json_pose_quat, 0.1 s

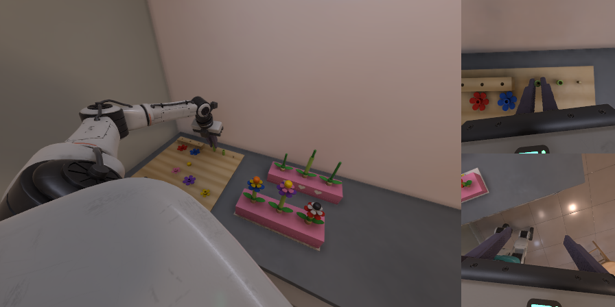R 366 -246 339, 0 0 -100, 0 -100 0, 128. L 476 639 56, 29 19 -94, 54 -84 0, 14. Base. Head 51 40. Camera 124 66 552, 48 60 -64, 78 -63 0
{"right": {"position": [0.366, -0.246, 0.339], "rotation": [0.000, -1.000, 0.001, 0.000], "gripper": 0.128}, "left": {"position": [0.476, 0.639, 0.056], "rotation": [0.050, -0.944, -0.278, -0.171], "gripper": 0.014}, "base": [0.000, 0.000, 0.000], "head": [0.891, 0.693]}

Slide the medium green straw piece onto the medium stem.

{"left": {"position": [0.479, 0.629, 0.087], "rotation": [0.049, -0.945, -0.274, -0.171], "gripper": 0.011}}
